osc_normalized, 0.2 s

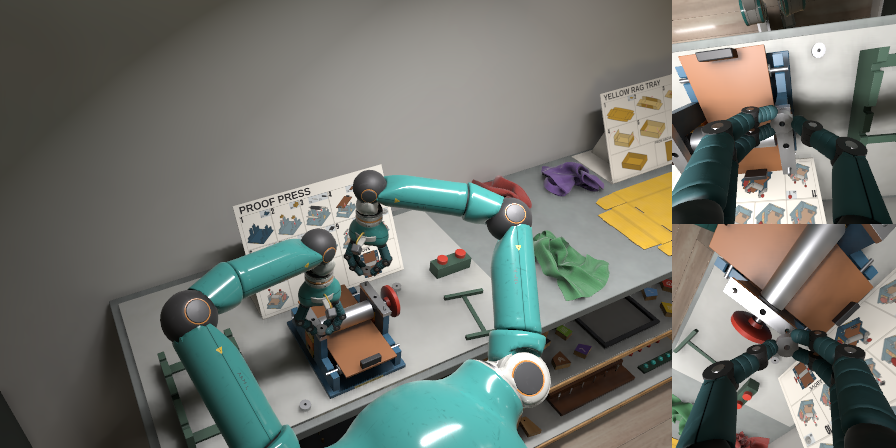R 469 -189 199, -1 -1 -100, 81 58 -1, 13, tips 0 -15 144, 12 15 146, -12 16 146. L 403 -16 162, -1 0 -100, 27 96 0, 14, tips 0 16 144, 12 -15 145, -12 -16 146. Base. Camera -371 443 1177, 65 -42 -63, -54 -84 0

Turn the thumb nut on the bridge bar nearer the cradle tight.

[0.005, 0.011, -0.106, -0.002, -0.002, 0.064, 1.00, 0.000, 0.000, 0.000, 0.000, 0.000, 0.000, 0.000, 0.000, 0.000, 0.000, 0.000, 0.000, 0.000, 0.000, 0.000, 0.99, 0.000, 0.000, 0.000, 0.000, 0.000, 0.000, 0.000, 0.000, 0.000, 0.000, 0.000, 0.000]
